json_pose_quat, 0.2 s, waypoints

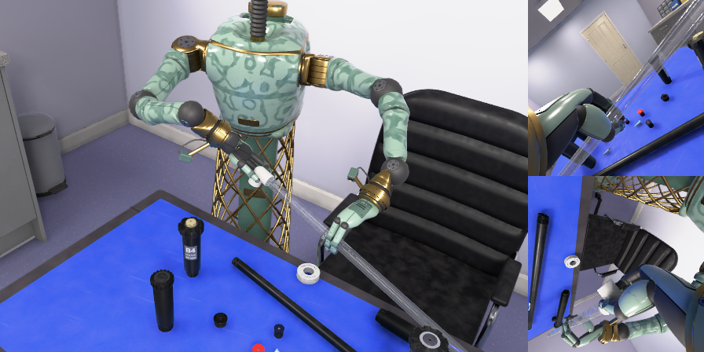R 442 95 243, 54 77 -33, -80 35 -49, 14, tips 21 25 104, 16 51 105, 2 53 104. L 558 267 176, 24 -29 -93, -84 42 -35, 0, tips 13 -37 101, 18 -47 104, 4 -43 101. Camera 1330 227 848, -82 -12 -56, -18 98 6
{"right": {"position": [0.442, 0.095, 0.243], "rotation": [0.565, -0.559, 0.595, 0.119], "gripper": 0.014, "thumb": [0.021, 0.025, 0.104], "index": [0.016, 0.051, 0.105], "middle": [0.002, 0.053, 0.104]}, "left": {"position": [0.558, 0.267, 0.176], "rotation": [0.032, -0.503, 0.843, -0.188], "gripper": 0.000, "thumb": [0.013, -0.037, 0.101], "index": [0.018, -0.047, 0.104], "middle": [0.004, -0.043, 0.101]}}

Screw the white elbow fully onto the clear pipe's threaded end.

{"right": {"position": [0.444, 0.095, 0.243], "rotation": [0.575, -0.634, 0.517, 0.020], "gripper": 0.000, "thumb": [0.016, 0.060, 0.086], "index": [0.016, 0.027, 0.094], "middle": [0.004, 0.042, 0.100]}, "left": {"position": [0.557, 0.265, 0.171], "rotation": [0.021, -0.505, 0.841, -0.195], "gripper": 0.007, "thumb": [0.013, -0.027, 0.102], "index": [0.018, -0.056, 0.104], "middle": [0.004, -0.052, 0.103]}}
